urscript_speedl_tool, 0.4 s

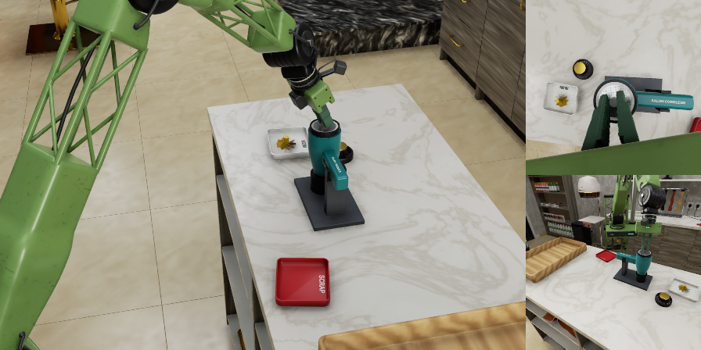R 124 867 1444, 37 91 20, 47 0 -88, 12. Base. Camera 1057, -2 57 82, 100 3 0

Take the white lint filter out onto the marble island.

speedl(in_tool([0.009, -0.007, -0.064, 0.01, 0.00, -0.02]), a=5)
rq_move(235)
set_base([0.000, 0.000, 0.000])
